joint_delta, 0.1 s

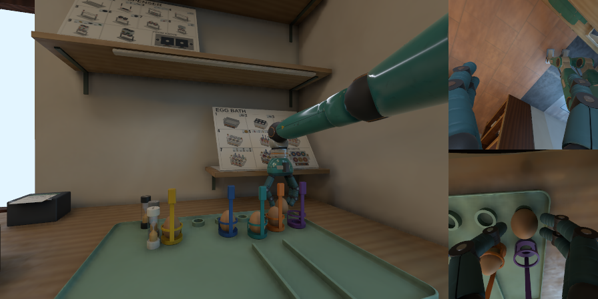R joints 74 86 -68 48 -76 83 -78, 468 -651 55, -4 1 -100, -53 -85 1, 47, tips 0 -33 145, 12 32 146, -12 32 146. L joints 124 136 -86 127 -69 105 -71, 246 470 242, 0 0 -100, 0 -100 0, 126, tips 0 75 145, 12 -74 147, -12 -74 147. Torso joints 439. Base. Head -46 0. Camera 167 -65 230, 70 -72 0, -72 -70 0

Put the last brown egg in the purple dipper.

R500500500501500500500491t500507500i500492500m500492500 B500500500
